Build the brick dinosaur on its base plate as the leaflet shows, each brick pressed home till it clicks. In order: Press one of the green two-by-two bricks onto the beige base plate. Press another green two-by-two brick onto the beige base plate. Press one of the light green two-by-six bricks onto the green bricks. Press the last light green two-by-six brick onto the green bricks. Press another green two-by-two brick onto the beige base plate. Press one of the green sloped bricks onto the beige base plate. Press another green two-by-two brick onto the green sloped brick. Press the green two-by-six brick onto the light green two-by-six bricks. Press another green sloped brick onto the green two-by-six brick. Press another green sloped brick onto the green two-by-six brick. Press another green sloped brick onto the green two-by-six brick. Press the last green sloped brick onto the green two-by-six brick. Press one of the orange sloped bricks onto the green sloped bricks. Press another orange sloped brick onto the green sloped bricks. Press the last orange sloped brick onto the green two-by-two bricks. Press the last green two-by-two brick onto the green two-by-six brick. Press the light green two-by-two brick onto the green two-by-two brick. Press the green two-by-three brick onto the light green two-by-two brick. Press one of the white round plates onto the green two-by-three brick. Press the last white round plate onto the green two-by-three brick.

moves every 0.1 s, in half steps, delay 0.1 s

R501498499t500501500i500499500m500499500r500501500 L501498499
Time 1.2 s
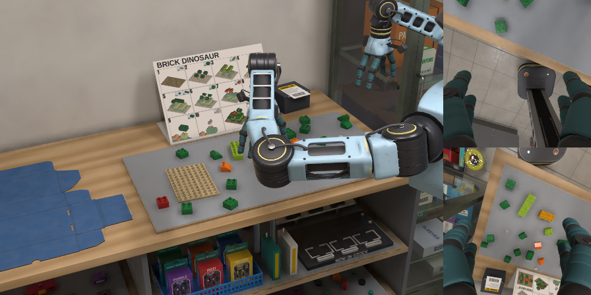C529 R610679669500600500428500431112t519434631i519566631m481566631r481434631e679657672 L519694599500600500572500569112t519566631i519434631m481434631r481566631e522666527

R501492499t500512500i500488500m500488500r500512500
R501484499e497488500
R503482497t500511500i500489500m500489500r500511500e497486500
R503486497t500510499i500490499m500490499r500510499e499484499
Rt500511500i500490500m500490500r500510500e497494500
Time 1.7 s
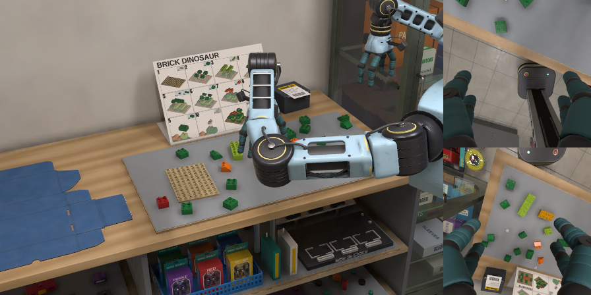C529 R610677669500600500428500431091t519447631i519554632m481554632r481446632e679655672 L519693599500600500572500569112t519566631i519434631m481434631r481566631e522665527

Rt500511500i500489500m500489500r500511500
Rt500512500i500489500m500489500r500511500 L501498499
Rt500512500i500489500m500489500r500511500
Rt500511500i500489500m500489500r500511500
R501496499t500505500i500490500m500490500r500510500
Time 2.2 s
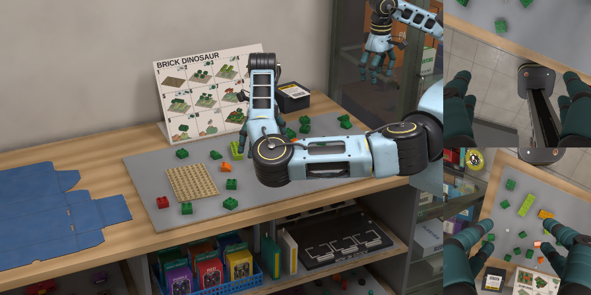C529 R610677669500600500428500431061t519463631i519540631m481540631r481460631e679655672 L519693599500600500572500569112t519566631i519434631m481434631r481566631e522665527

R501488499t500504500i500495500m500495500r500505500e497486500 L501488499e500492503
R501470499t500501500i500499500m500499500r500501500e497470500 L501470499e500474503
R501452499t500510498i500488497m500488497r500512497e497454500 L501450499e501456504
R503436497t500502499i500497499m500497499r500503499e497442500 L503436497e501444504
R503432497t500509498i500485497m500485497r500515497e497436500 L503432497e500438503
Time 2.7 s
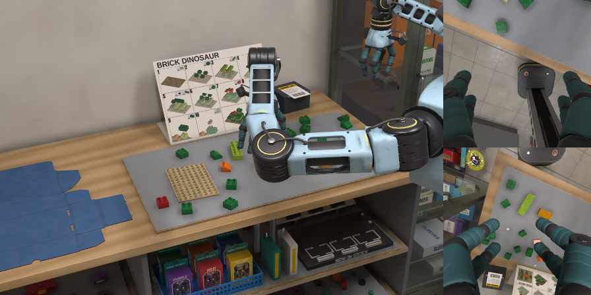C529 R610672669500600500428500431039t519473631i519529631m481529631r481471631e679651671 L519689599500600500572500569112t519566631i519434631m481434631r481566631e522662527

R501438496t500496501i500503501m500503501r500497501e497440500 L503438497e500442503
R501452499e500450500 L501454499e500450500
hold
L501488499
R501496499
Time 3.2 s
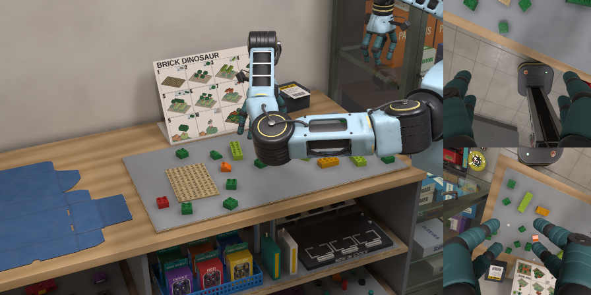C529 R610662669500600500428500431041t519471631i519528631m481528631r481472631e679640671 L519679599500600500572500569112t519566631i519434631m481434631r481566631e522652527

hold
hold
B501501501
B504505508
B508512519
B514520532
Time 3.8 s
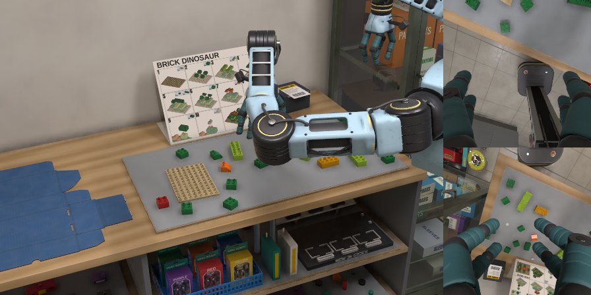C529 R608662669500600500428500430043t519470631i519529631m481529631r481471631e677640672 L519679598500600500572500570112t519566631i519434631m481434631r481566631e521651526

B519527543
B523534554
B527540563
B530544570
B531547575
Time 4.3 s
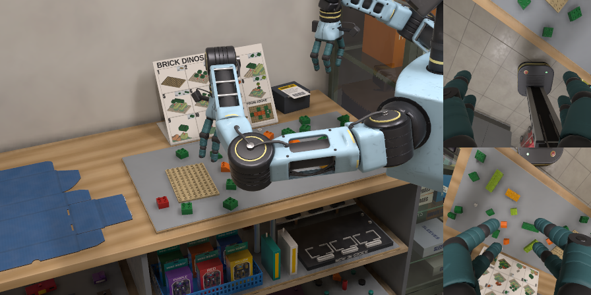C529 R564662655500600500443500418043t519470631i519529631m481529631r481471631e637640671 L490679568500600500557500582112t519566631i519434631m481434631r481566631e509651502

B532550578
B533551579
B533551579
B532549577
B530546572
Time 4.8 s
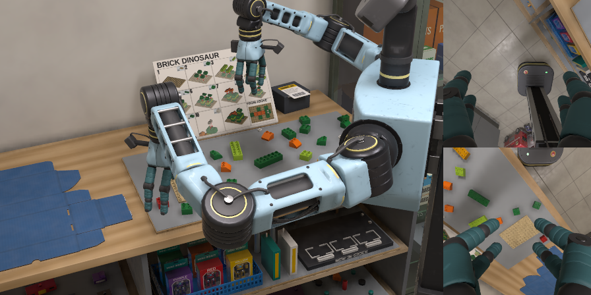C529 R507662620500600500469500405043t519470631i519529631m481529631r481471631e574640657 L461679515500600500531500595112t519566631i519434631m481434631r481566631e498651458

B527541565
L507496501 B524535556
B520529546
B515522535
B510515523
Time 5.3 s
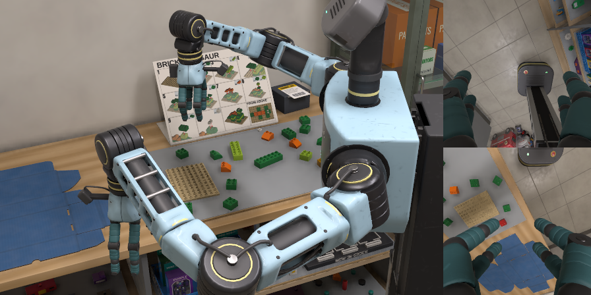C529 R473662584500600500489500401043t519470631i519529631m481529631r481471631e528640633 L450679472500600500511500599112t519566631i519434631m481434631r481566631e498651421

B505506511
B505495503
B509480500
B514468499
B517463499
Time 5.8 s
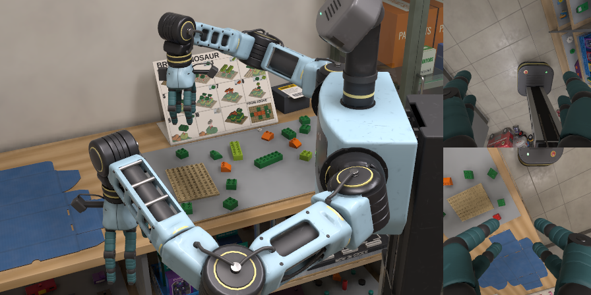C529 R469661583500600501492501400043t519470631i519529631m481529631r481471631e518640630 L449679470500600500508500600112t519566631i519434631m481434631r481566631e498651418

B515468499
B509480500
hold
hold
hold
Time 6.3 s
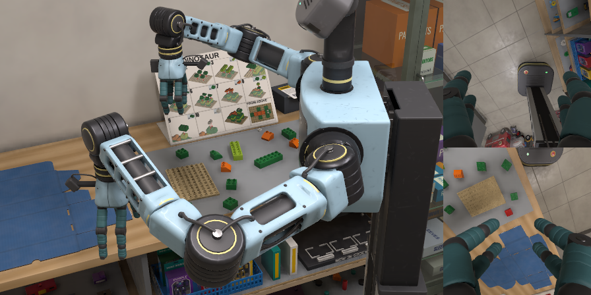C529 R462663598501600499492499400043t519470631i519529631m481529631r481471631e513640644 L442679485500600499508501600112t519566631i519434631m481434631r481566631e493651431

hold
hold
hold
hold
hold
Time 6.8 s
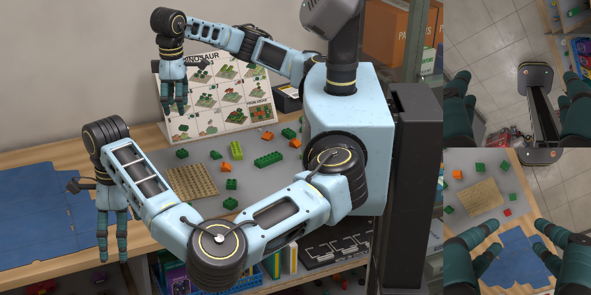C529 R463662596500600500492500400043t519470631i519529631m481529631r481471631e513640643 L443679484500600500508500600112t519566631i519434631m481434631r481566631e493651431

hold
hold
hold
hold
hold
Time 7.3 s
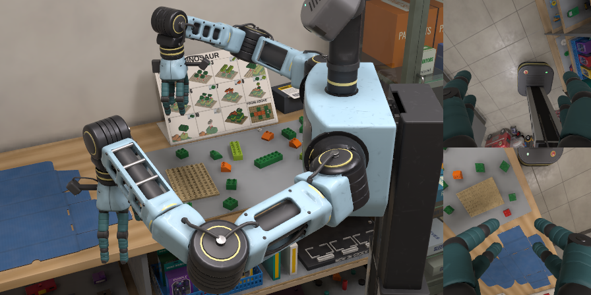C529 R463662595500600500492500400043t519470631i519529631m481529631r481471631e513640643 L443679483500600500508500600112t519566631i519434631m481434631r481566631e493651431

hold
R504498496500496500500
R503502492497490500500
R502504484493480501500e490514493
R499508476489466500500e487528493
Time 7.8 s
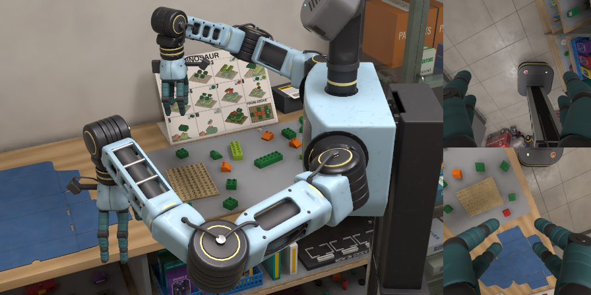C529 R463662595500600499495499400043t519470631i519529631m481529631r481471631e513640643 L443679483500600500508500600112t519566631i519434631m481434631r481566631e493651431

R500512466484454501500e485536487
R500516458477440503500e482542484
R500518449472430505500e482554481
R502518445466420508500e483564480
R502520442460412514500e487580476
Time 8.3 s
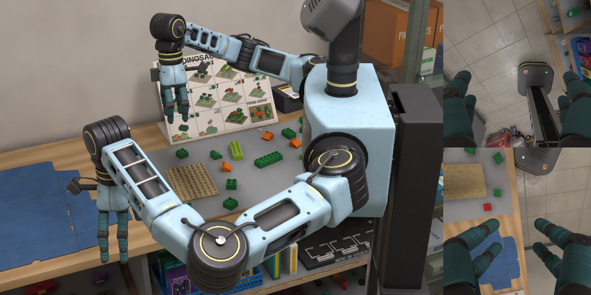C529 R463665587502599486531487406043t519470631i519529631m481530631r481470631e511647641 L443679483500600500508500600112t519566631i519434631m481434631r481566631e493652431

R505524445453406521500e493590473
R503524449446402528500e502602470
R503526458442402535500e512610469
R502528470436406543500e523618463
R502534484432412553500e539624462
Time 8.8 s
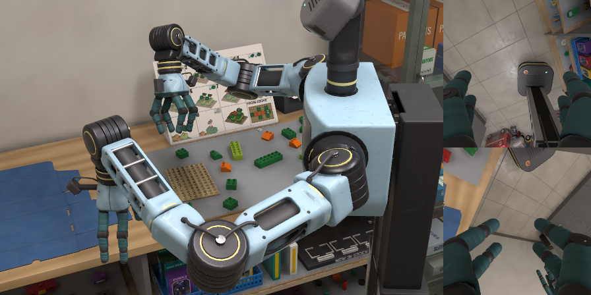C529 R463669577505591459579471445043t519470631i519529631m481530631r481470631e510664636 L443679483500600500508500600112t519566631i519434631m481434631r481566631e493651431

R501542504429422564500e557628458
R504552527430434574500e575628457
R507566552433450583500e594624453
R513582576440466590500e611616450
R525602599453482594500e629606446
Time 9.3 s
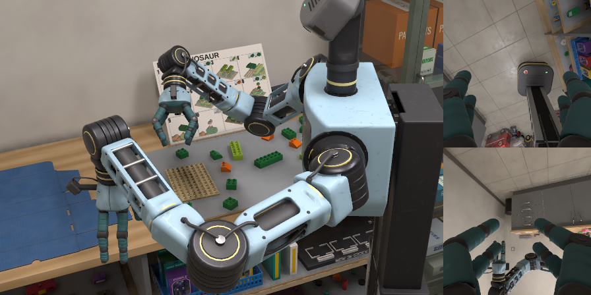C529 R463678579501560420600506506043t519470631i519530631m481530631r481470631e521689629 L443679483500600500508500600112t519566631i519434631m481434631r481566631e493651431

R543622621467498594500e645590445
R568638641485514593500e659572445
R598650654502524588500e670554442
R633656664523530581500e676532442
R668654666543534570500e679510442
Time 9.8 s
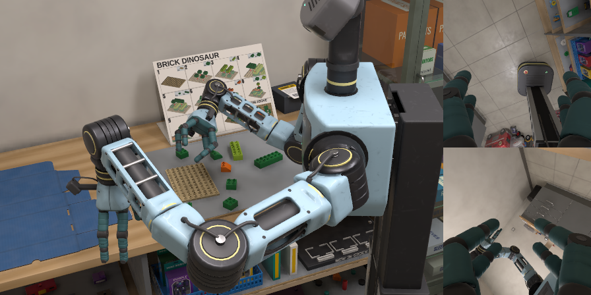C529 R471699601472536411580560499043t519470631i519530631m481530631r481470631e550707618 L443679483500600500508500600112t519566631i519434631m481434631r481566631e493651431

R702642666560532559500e677488441
R732624659575528544500
R755598648586520530500
R770568635593512515500
R780536620596502501500
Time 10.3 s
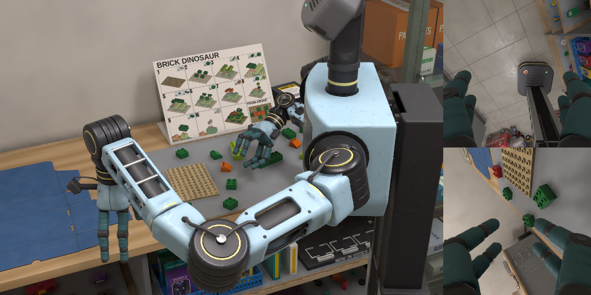C529 R508726634439546436550585513043t519470631i519530631m481530631r481470631e585705606 L444679483500600500508500600112t519566631i519434631m481434631r481566631e493651432

R790510607593496484500
R806492592582500458500e609406443
R826482572564512431500e591406439
R829470550546530413500e573412437
R810456524529540410500e556422440
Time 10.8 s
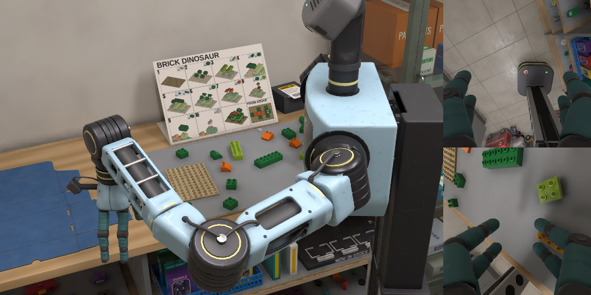C529 R566731657446581476560557556043t519470631i519530631m481530631r481470631e609689595 L443679483500600500508500600112t519566631i519434631m481434631r481566631e493651432

R769444502519542417500e541434448
R718440491513536431500e529446458
R661448487509528446500e520458469
R605462490506520463500e511474480
R555480493
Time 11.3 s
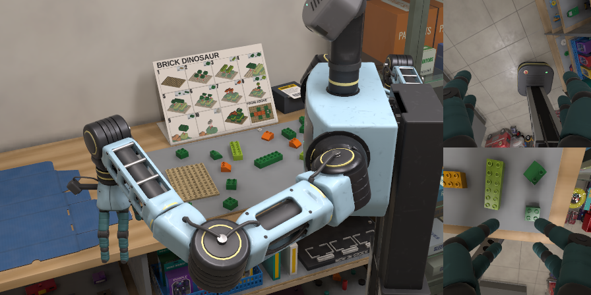C529 R618721660491600499590509543043t519470631i519530631m481530631r481470631e618675585 L444679483500600500508500600112t519566631i519434631m481434631r481566631e493651432

hold
hold
R501502499
hold
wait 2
R500498500
